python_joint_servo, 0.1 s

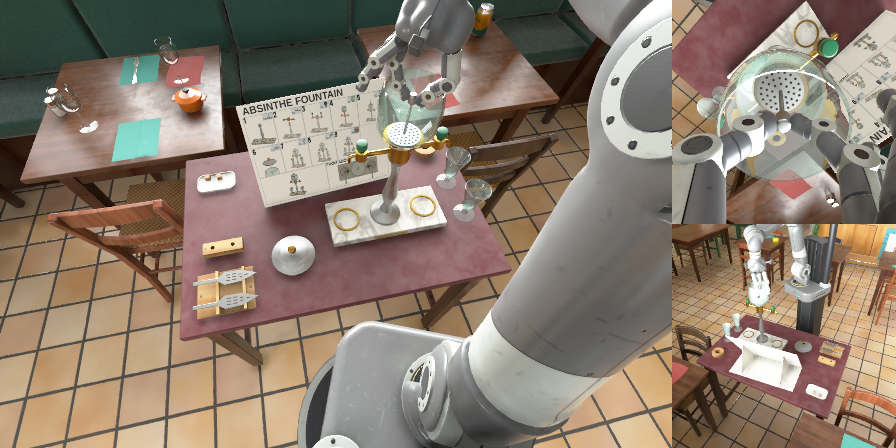R joints 5 10 21 90 -30 95 -83, 549 123 1190, 1 5 -100, 34 94 5, 10, tips 0 -19 176, 30 95 176, 0 15 178, -30 94 176. Torso joints 731. Base. Camera 7 170 1584, 50 10 -86, 19 -98 0
arm.servo_j([0.093, 0.177, 0.364, 1.568, -0.517, 1.654, -1.451])
arm.gripper.move(0.010)
arm.move_thumb(0.000, -0.019, 0.176)
arm.move_index(0.030, 0.095, 0.176)
arm.move_middle(0.000, 0.015, 0.178)
arm.move_ring(-0.030, 0.094, 0.176)
torso.move(0.731)
base.move(0.000, 0.000, 0.000)

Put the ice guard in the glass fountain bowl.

arm.servo_j([0.093, 0.177, 0.364, 1.571, -0.515, 1.650, -1.449])
arm.gripper.move(0.000)
arm.move_thumb(0.000, -0.016, 0.175)
arm.move_middle(0.000, 0.010, 0.177)
arm.move_ring(-0.030, 0.095, 0.176)
